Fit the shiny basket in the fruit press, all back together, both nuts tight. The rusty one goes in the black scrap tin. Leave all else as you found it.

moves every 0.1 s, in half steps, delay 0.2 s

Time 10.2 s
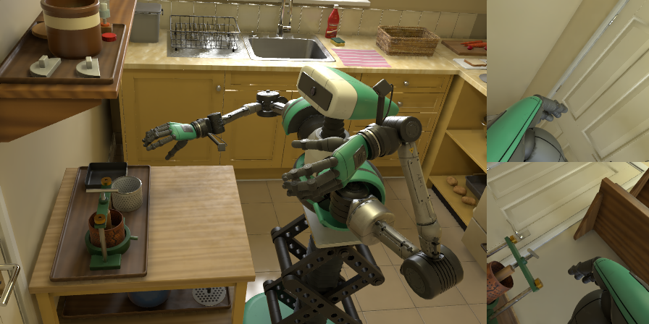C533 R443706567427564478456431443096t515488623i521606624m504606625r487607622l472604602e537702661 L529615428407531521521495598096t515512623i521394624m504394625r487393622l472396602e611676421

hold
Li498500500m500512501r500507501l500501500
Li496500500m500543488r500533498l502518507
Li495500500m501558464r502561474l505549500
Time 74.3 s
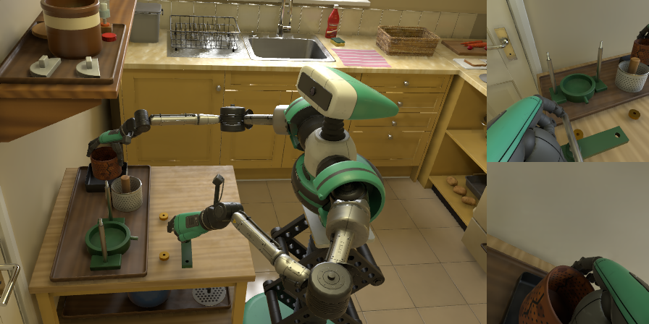C533 R388743601482598502402481511096t515492624i521611621m504608624r487604623l472604602e502702623 L471730502492586550599501515059t515505625i516406626m507455563r490457556l478458551e558692419

R502530501
hold
hold
hold
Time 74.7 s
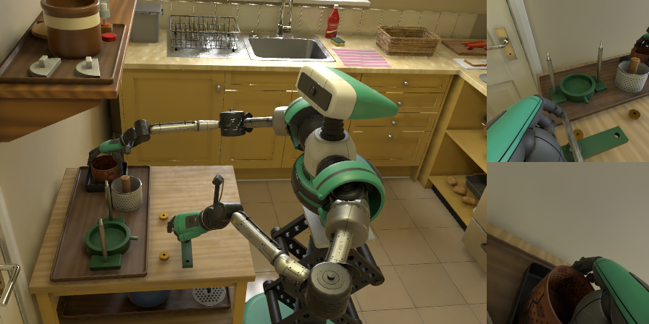C533 R388750601481598502402481511096t515492624i521611621m504608624r487604623l472604602e503705622 L471730502492586550599501515059t515505625i515406626m507455563r490457556l478458551e558692419

hold
R502502501t499514503i499492503m501495501r501497501
R503502500t500501500i500500501m500500501r500500501
R504502501t500499500i500501499m500501499r500501500l500501500
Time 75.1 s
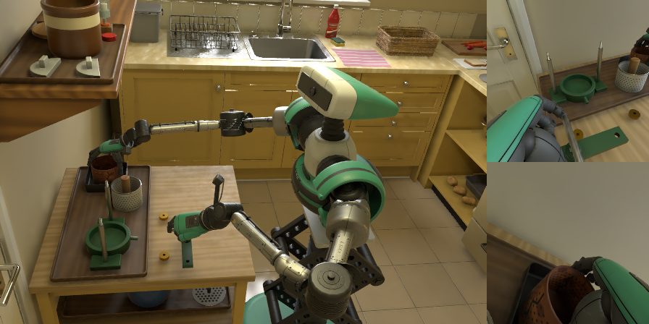C533 R388750601481598502402481511096t515491624i521612621m504608624r487604623l472604602e503705622 L471730502492586550599501515059t515505625i515406626m507455563r490457556l478458551e558692419

R504498501t500499500i500500499m500501499r500501499l500502499
R502474501t500499500i500500499m500502498r500501498l500503498
R500444500t500499500i500502499m500502498r500502498l500504497
R501416496t500492496i500508494m500508494r501509495l500507495
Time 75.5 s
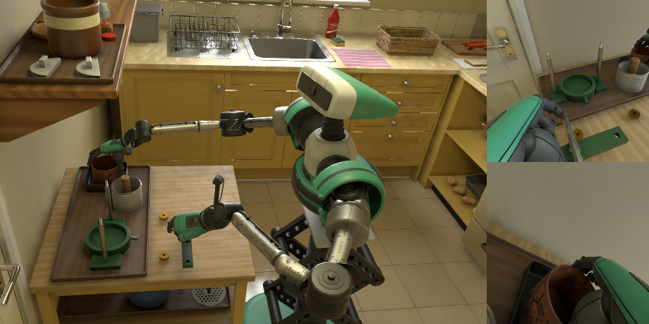C533 R389750601481598503402481511096t515488623i521614619m504611623r487607621l472605602e503705623 L471730502492586550599501515059t515505625i515406626m507455563r490457556l478458551e558692419

R509414489498496499500t500485492i500514490m500513491r501513492l499512491e497466516
R531436463500490500500t501481489i500513490m500513491r501518488l498515487
R557470439500484500500t500483487m500512491r500512491l498511489
R574496419500480500500t499490491r500509493
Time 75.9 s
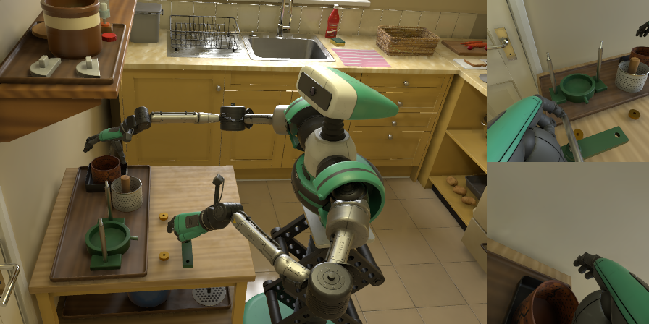C533 R390734598481598502402481508096t515474616i521627610m504623614r488621613l472616594e503700626 L471730502492586550599501515059t515505625i515406626m507455563r490457556l478458551e558692418

R577506416498478499500t499496494r500505495l499504495
R577512416498478499500
R573516420498478499500l499504496
R559518434498482499500l499504496
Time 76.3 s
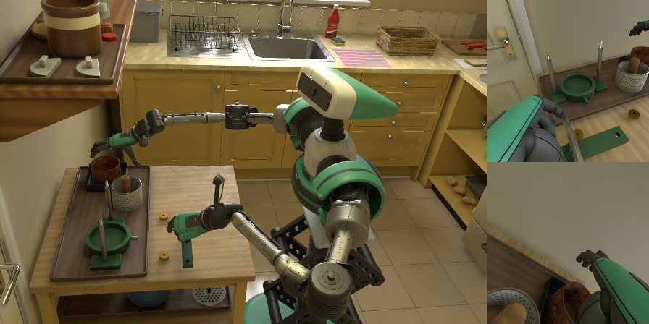C533 R405734582481598499402481494096t515464606i521630607m504630609r488630605l471620589e508704633 L471730502492586550599501514059t515505625i515406626m507455563r490457556l478458551e558692418

R542518454500488497500l499504495e506506505
R524512475
R509504492500498500500
hold
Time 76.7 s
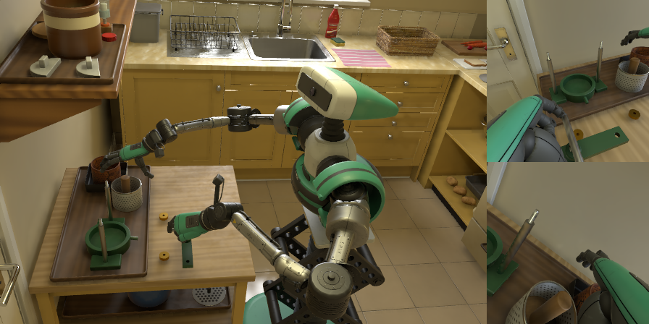C533 R414737571481598497403481486096t515464606i521630607m504630609r488630604l470624585e509706634 L471730502492586550599501515059t515505625i515406626m507455563r490457556l478458551e558692419

hold
R500498500
R500508500t500501501i500498501m500499500r500497503l500499501
R500524500t500507505i500494503m500497501
R500542500t500501501i500498501m500499500r500498502l500499501
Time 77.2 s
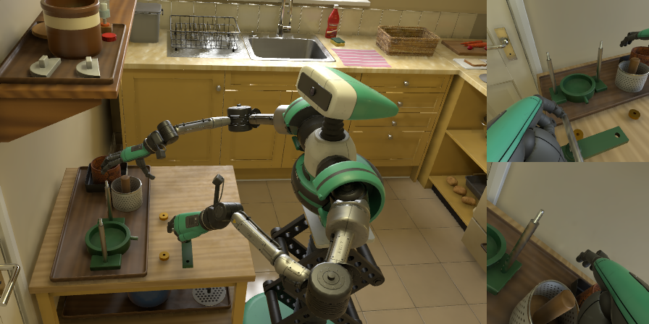C533 R414738571481598497403481485096t515464606i521630607m504630609r488630604l470624585e509706635 L471730502492586550599501515059t515505625i515406626m507455563r490457556l478458551e558692419

R499548502t500507505i500496503m500497501l500501499
R499550502t500514508i500492504m500495502
R499544502t501518511i500489506m500494503
R501532498t500495498i500503499m500503500
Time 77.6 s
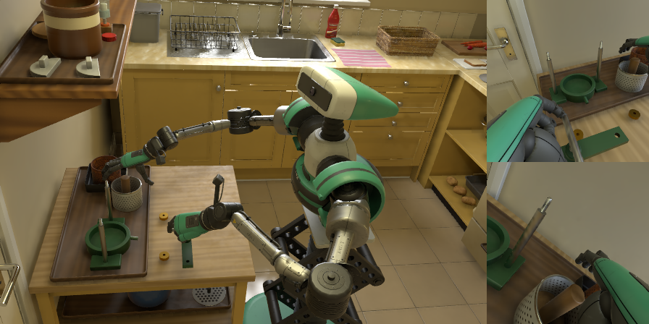C533 R414746572481598497403481486096t515470611i521625610m504627609r488628607l470622587e510710634 L471730502492586550599501515059t515505625i515406626m507455563r490457556l478458551e558692419

R502514501t500487492i500508496m500503500
Rt500485490
Rt500494496
Rt500499499
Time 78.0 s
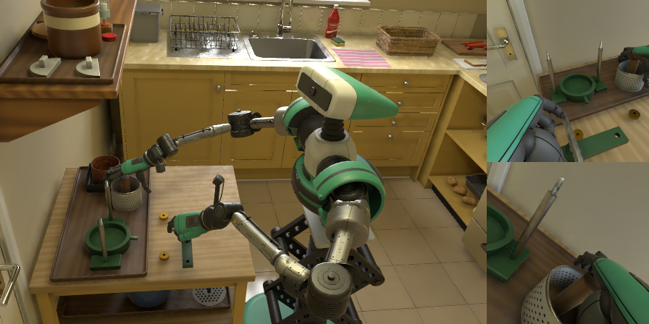C533 R414752572481598497403481485096t515469611i521625611m504627611r488628607l470623586e511712634 L471730502492586550599501515059t515505625i515406626m507455563r490457556l478458551e558692419

Rt500502502i500498502m500498502r500498502l501497503
R500500500t500506505i500496504m500496504r500495504l501495505
Rt500505504i500496504m500495504r500495504l501496504
Rt500504503i500495504m500495504r500495504l501498503
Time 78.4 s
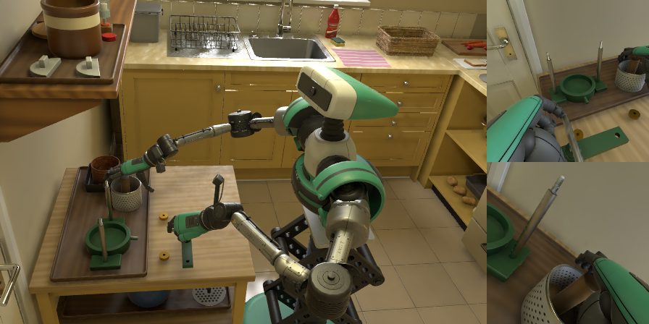C533 R414752572481598497403481486096t515468610i521625611m504625613r488626609l471620589e511712634 L471730502492586550599501515059t515505625i515406626m507455563r490457556l478458551e558692419

Ri500494504m500495504r500496504l501498502
Rt500502501i500494504m500495504r500495504l501496504
Rt500502502i500495504m500495504r500495504l500495505
Ri500495503m500494503r500494504l499495504
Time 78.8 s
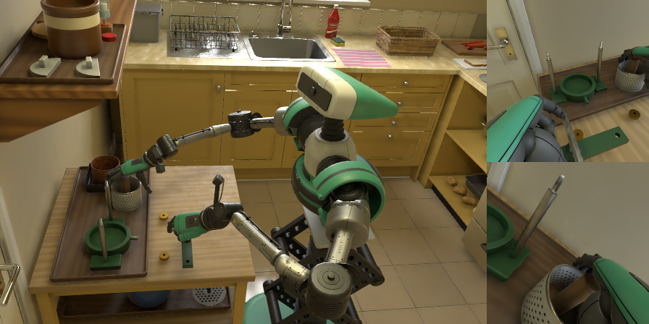C533 R414752572481598497403481486096t515472613i521618617m504619618r488620614l472615594e511712634 L471730502492586550599501515059t515505625i515406626m507455563r490457556l478458551e558692419

Ri500494503m500494503r500494504l500495504
Rt500502501i500499500m500495503r500493503l500496503
Rt500504502m500496503r500493503l500496503
Rt500505503m500496503r500494503l500494504
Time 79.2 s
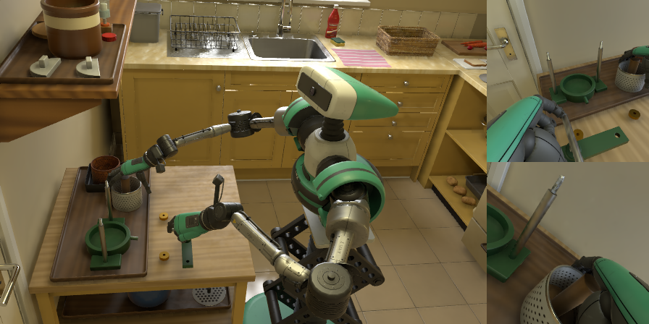C533 R414752572481598497403481486096t515475616i521613619m504612622r488612619l472609599e511712634 L471730502492586550599501515059t515505625i515406626m507455563r490457556l478458551e558692419

Rt500505503m500495502l500494504
Rt500505502m500494501r500496501
Rt500506503i500501500m500499500r500495500l500497502
Rt500505503l500496502
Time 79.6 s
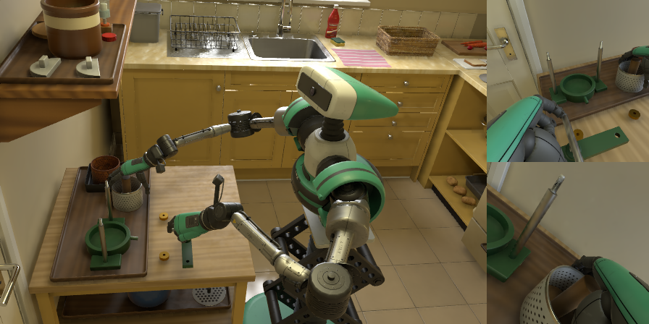C533 R414752572481598497403481486096t515481619i521615619m504607625r488606622l472603603e511712634 L471730502492586550599501515059t515505625i515406626m507455563r490457556l478458551e558692419

Rt500504503r500496500
Rt500502501i500498501r500503500l500503498
Rt500513503i500492503m500496501
Rt500527504i500486504m500491501
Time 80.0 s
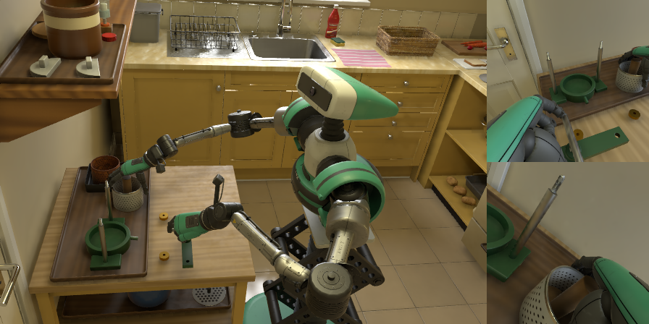C533 R414752572481598497403481485096t515483621i521615619m504608624r488604621l472600605e511712634 L471730502492586550599501515059t515505625i515406626m507455563r490457556l478458551e558692419

Rt500536504i499483505m500487501r500494502
Rt500532503i499483505m501485502r500491502
Rt500527501i499482505m501484502r501491502l500499501
hold
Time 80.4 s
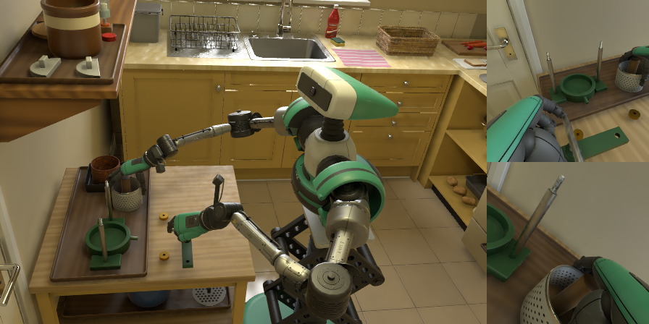C533 R414752572481598497403481486096t516493624i521610620m504607625r487604622l472603602e511712634 L471730502492586550599501515059t515505625i515406626m507455563r490457556l478458551e558692419

Rt499529502r501493501
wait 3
R503500500t498530502i499486504r501495501
hold
hold
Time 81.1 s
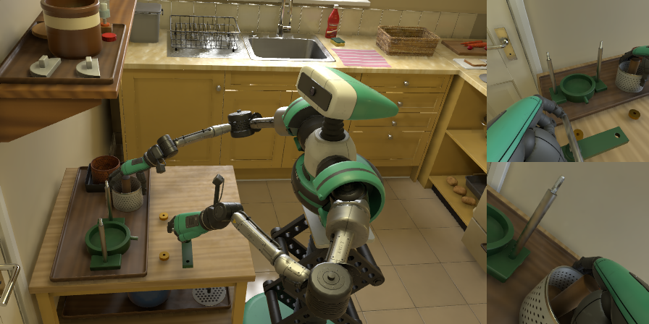C533 R414752572481598497403480486096t516492623i521609621m504606625r487602622l472602603e511712634 L471730502492586550599501515059t515505625i515406626m507455563r490457556l478458551e558692419

Rt498529502r501493501 Lt501466501
hold
hold
R505476497
R515454492
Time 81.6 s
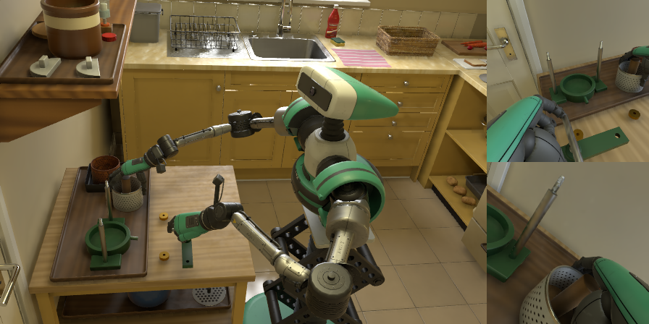C533 R414752572481598497403480486096t516492624i521610621m504607625r487603622l472602603e511712634 L471730502492586550599501515059t515505625i515407626m507455563r490457556l478458551e558692419

R539438476t497528502r501494501
R566442456e502484513
R580450437
R576460426
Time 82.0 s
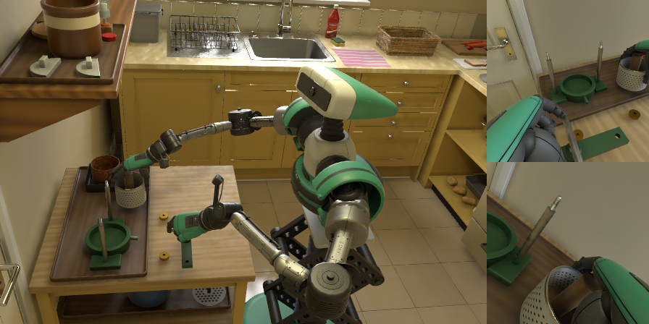C533 R421743567481598497403481485096t515492624i521610621m504607625r487603622l472602603e511710636 L471730502492586550599501515059t514505625i515407626m507455563r490457556l478458551e558692419

R561474410
R544482399
R531488390e466504426
R521494389500498500500e465502418
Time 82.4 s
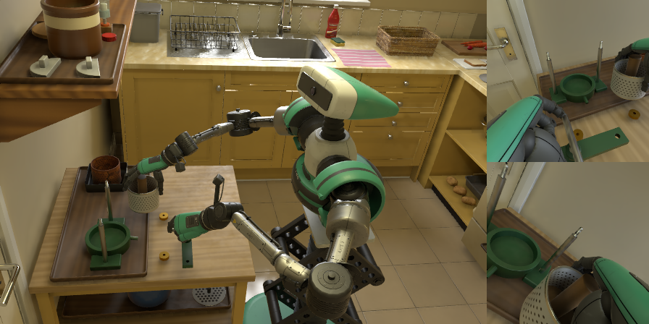C533 R433737550481598497403481486096t515492624i521610621m504607625r487603622l472602603e508710629 L471730502492586550599501515059t514505625i515407626m507455563r490457556l478458551e558692419

R504494393e469498410
R485498400e473496406
R455494420e477486412
R433498443e482480422
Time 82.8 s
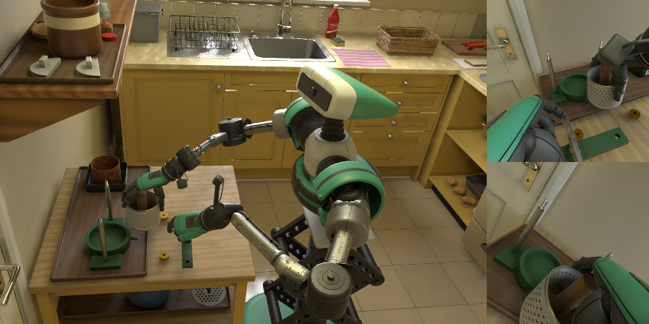C533 R434737529482598497403482485096t515492624i521610621m504607625r487603622l472602603e501710611 L471730502492586550599501515059t514505625i515407626m507455563r490457556l478458551e558692419

R416498466e487476431
R412498480i499486504m501485502r502493501e491472437
R420498489
R434494494
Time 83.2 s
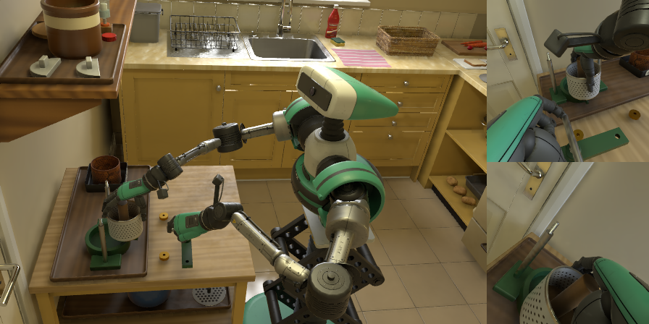C533 R419738519482598497403482485096t515492624i521610621m504607625r487603622l472602603e498706596 L471730502492586550599501515059t514505625i515407626m507455563r490457556l478458551e558692419

R463496497
R486496501 Lt503466502i503538497
R497496503
hold
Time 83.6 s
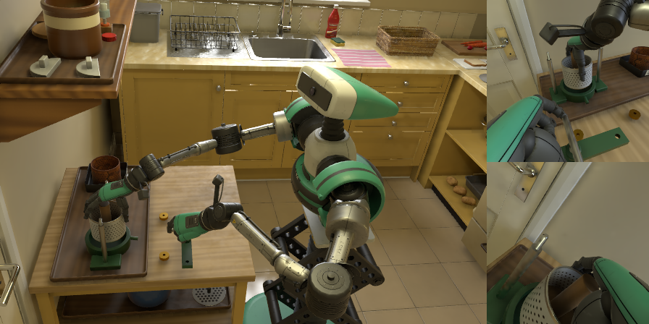C533 R410738518482598497403482485096t515492624i521610621m504607625r488603622l472602603e498702589 L471730502492586550599501515059t515505625i515407626m507455563r490457556l478458551e558692419

hold
R499510502
R499524502
R500532500
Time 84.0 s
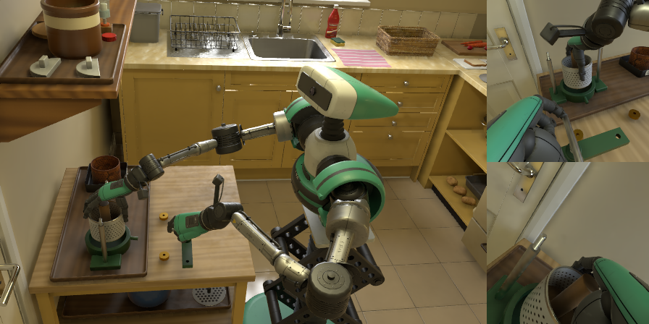C533 R410738518481598497403481485096t515492624i521610621m504607625r488603622l472602603e498703589 L471730502492586550599501515060t515506625i516407626m507455563r490457556l478458551e558692419

R502530501
R502524501
R502518501t497527502r502492502
hold
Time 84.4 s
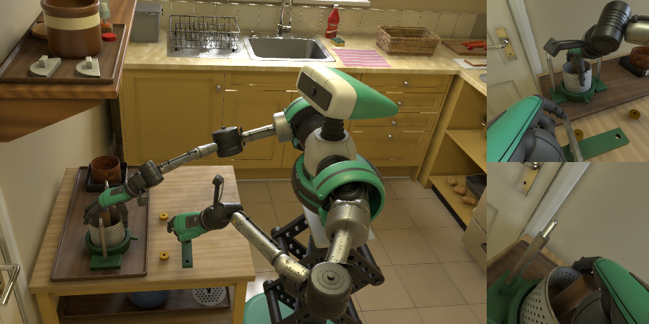C533 R410745519482598497403481485096t515492624i521610621m504607625r488603622l472602603e499706589 L471730502492586550599501515060t515506625i516407626m507455563r490457556l478458551e558692419

R503502500
Rr501491502 Lt504465501
hold
hold
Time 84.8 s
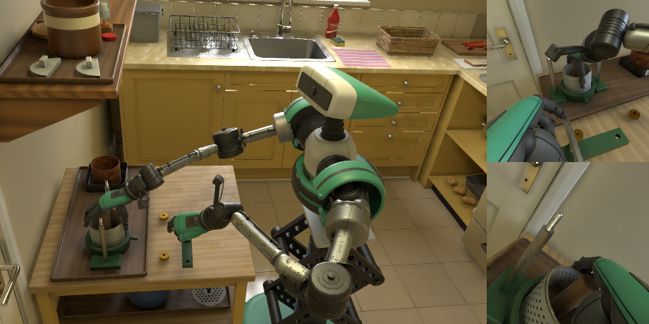C533 R410746518481598497403481485096t515492623i521610621m504607625r488603622l472602603e499706588 L471730502492586550599501515060t515506625i516407626m507455563r490457556l478458551e558692419

R502500501t499513502i499493502m500492501r501496501
Rt499500500i500500501m500500501r501500500
R504500501t500499500i500501500m500501500r500501500l500501500
R504496501t500499500i500501499m500501499r500502500l500502499
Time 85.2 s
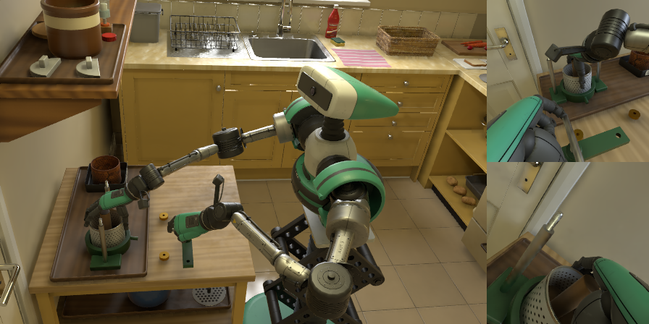C533 R410746519481598497403481485096t515491623i521611620m504607626r487604622l472602603e499706589 L471730502492586550599501515060t516506625i516407626m507455563r490457556l478458551e558692419

R503472500t500499500i500501498m500502498r500502499
R500442500t500499500i500502498m500503498r500503499l500503498
R500410500t500491496i500510493m500508494r500509495l500509493
R502394501t500485492i500515489m500512491r500512493l500514489e486450501
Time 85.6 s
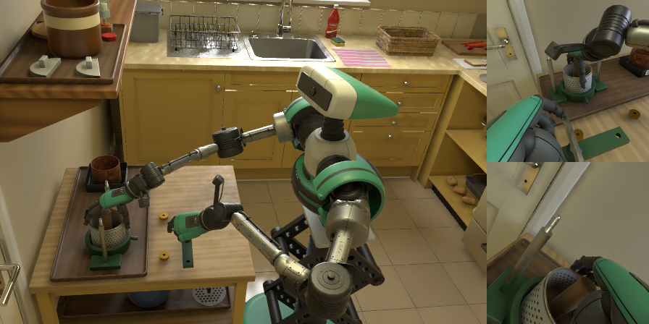C533 R410741518481598497403481485096t515488623i521613619m504610624r487607621l472604603e499705589 L471730502492586550599501515060t516506625i516407626m507455563r490457556l478458551e558692419

R503386503t501482489i500513490m500512490r500517488l498517485
R505388510500498500500t499484488i500508494m500513490r500517487
R522404532501492498500t500490492m500510493
R543424560501486498500t500495494l499504496
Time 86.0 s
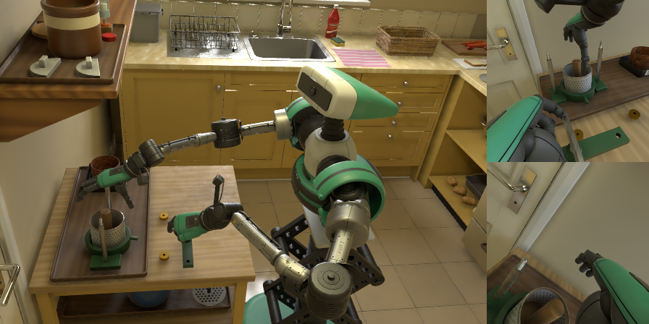C533 R410720519481598497403481484096t515469612i521628608m503624613r487625609l471618591e496695590 L471730502492586550599501515060t516506625i516407626m507455563r490457556l478458551e558692419

R560456587500482497500l499504496
R570486599501478496500l499504495e516524626 L497494503
R575510600502476494500l499504495 L479480506
R576526593502474494500 L457464511t501465501
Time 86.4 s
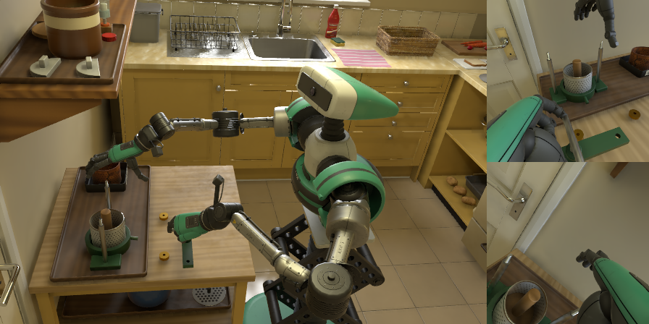C533 R421709534482598495405482473096t515464606i521629607m503631609r487631605l470622587e497697609 L471730502492586550599501515060t516506625i516407626m507455563r490457556l478458551e557692419

R572548579502474494500 L436446517
R566568564502476494500l500501499 L422436520
R560582546501478496500 L415430522e423482542
R554592533501478496500 L414432524e424476546
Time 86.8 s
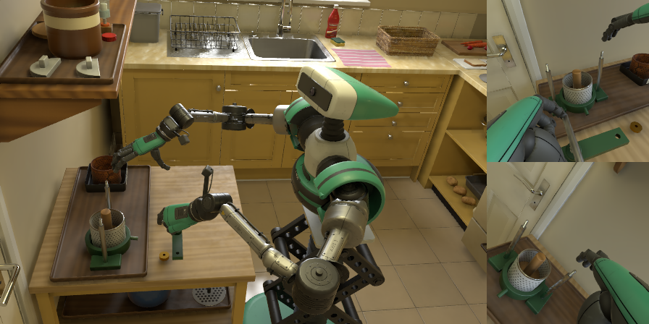C533 R435717550486599494411484457096t515464606i521629607m503631609r487631605l469625583e506704631 L460721505492586550599500514060t516506625i516407626m507455563r490457556l478458551e547692423

R549596526501478496500 L415432522
R546594523501480496500 L417436524
R540578518501484496500 L417444527500498500500
R532562514503486497500 L417454529
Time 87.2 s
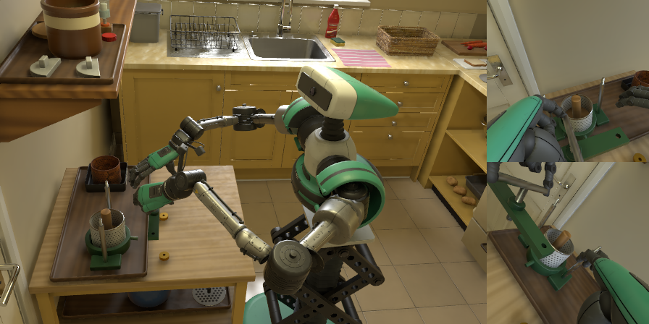C533 R445736556489599493418487444096t515464606i521629607m503631609r487631605l469625583e517710642 L442708509493586550599500514060t515506625i516407626m507455563r490457556l478458551e532687433

R519534508501492498500 L420472532
R507514504 L425484533
L437496531
L451498524e470486548
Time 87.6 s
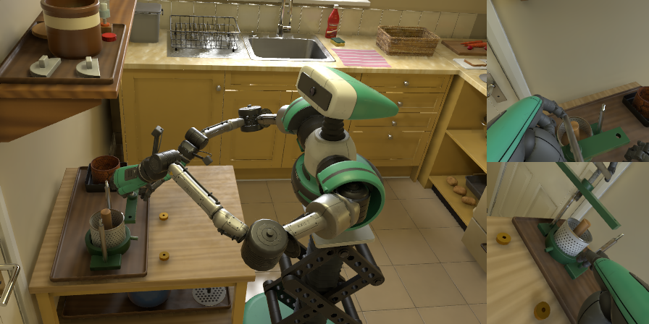C533 R450744558490599493422488439096t515464606i521629607m503631609r487631605l469625583e521712646 L426702516494586550599499514060t515506625i516407626m507455563r490457556l478458551e520684447

L474498512e488492524
L492496504e496496507
hold
hold
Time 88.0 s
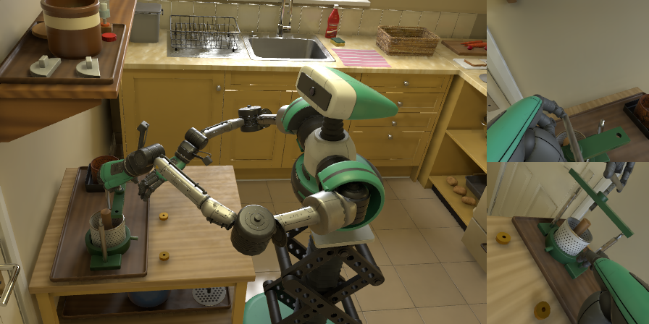C533 R450744558491599493421488439096t515464606i521629607m503631609r487631605l469625583e521712646 L419702520493586550599499514060t515506625i516407626m507455563r490457556l478458551e516683454

L501496498499500502500
hold
hold
Rt500502502i499497503m500492503r500498501
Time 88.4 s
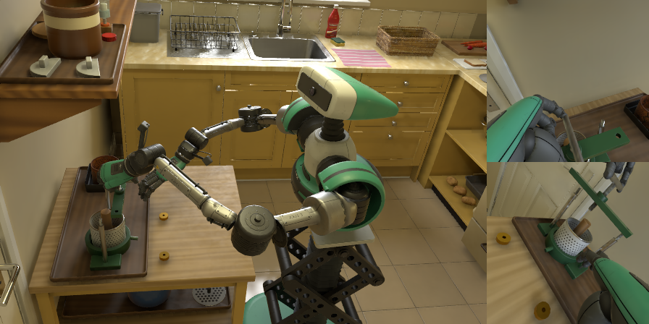C533 R450744558491599493421488439096t515464606i521629607m503631609r487631605l469625583e521712646 L419702519493586550599500515060t515506625i516407626m507455563r490457556l478458551e516683453

Rt501508508i497490509m500465507r500481507l501492508
Rt501515513i495482514m501429491r500435504l503462522
Rt498519513i495480513m502427466r502419477l507427508
Rt500516509i497485508m503453460r503437453l509426471
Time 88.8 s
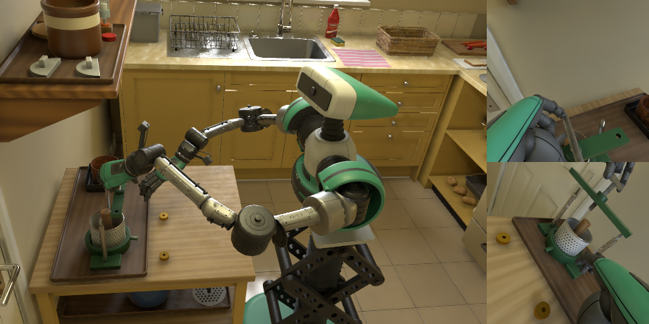C533 R450744558491599493421488439096t516471614i518621616m503590614r487603613l471612595e521712646 L419702519493586550599500515060t515506625i516407626m507455563r490457556l478458551e516683453

Rl506456457
Rt501505502l503488471
hold
R503502500t500503501i500497501l500500495 L498496499
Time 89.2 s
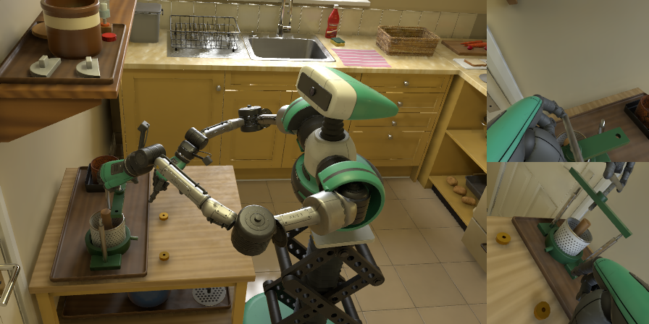C533 R450744558491599493421488439073t516487623i515606624m506543575r490540567l479539564e521712646 L419702519493586550599500515060t515506625i516407626m507455563r490457556l478458551e516683453

R503520500t500508502i500492502e503500503 L484498497503500500500
R501542498t500512501i500489501 L468498494504498501500
R500552500t499512501i499487501 L455498491
R500550500t499510500i499489500 L452498491504498501500
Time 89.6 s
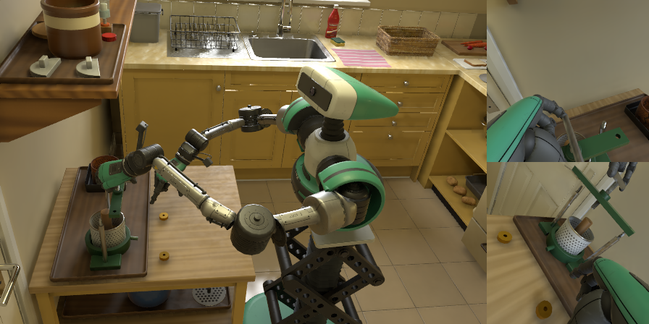C533 R450748558490599493421488439060t516495625i515597626m506543575r490540566l478539559e521712646 L416702519492586551599500515060t515506625i516407626m507455563r490457556l478458551e515683456

R502530501499498502500t500510500i500488500 L462500492
Rt500510500i500491500 L475504495
Rt500508500i500496500
Rt500502500i500498500 L498498499
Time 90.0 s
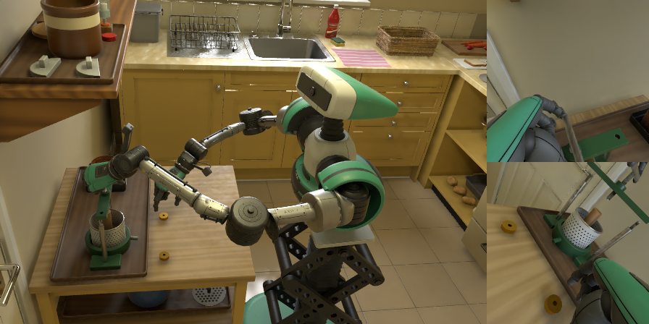C533 R450755558490599492422488439039t515509625i515583626m506543575r490540566l478539559e523714646 L408703517492585553599500515060t515506625i516407626m507455563r490457556l478458551e512683462

Rt500502500 Lt503465501
Ri500496500r500500499
Rt501513498i502485498m500500497r500500498l501501498
Rt500501500i500498500m500501500r500501500l501500500
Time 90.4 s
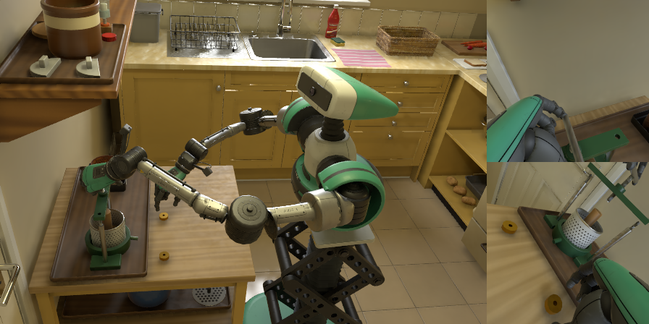C533 R450755558490599492422487439034t515512625i515580626m506543575r490540566l478539559e523714646 L407703517492585553599500516060t516506625i516407626m507455563r490457556l478458551e512683463

Rt500498500i500505500m500500501r500500501
Rr500500501 L502494501
hold
L502494501
